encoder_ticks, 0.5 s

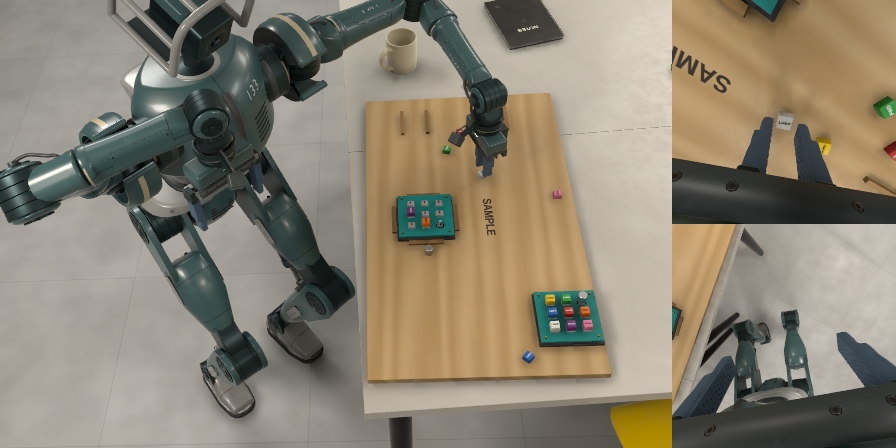R joints 141 41 -101 112 -46 98 -110, 322 -144 374, 0 0 -100, 0 -100 0, 110. L joints 83 87 -98 104 -94 76 85, 368 472 47, 0 0 -100, -93 37 0, 25. Torso joints 311. Base. Camera 1239 -591 1450, -53 38 -76, 66 75 -8
3656,2514,898,3319,1526,3160,797,110,2992,3041,937,3229,979,2911,3019,25,311,0,0,2048

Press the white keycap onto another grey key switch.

3656,2513,898,3319,1526,3160,797,110,2968,3030,924,3217,970,2875,3015,25,311,0,0,2048
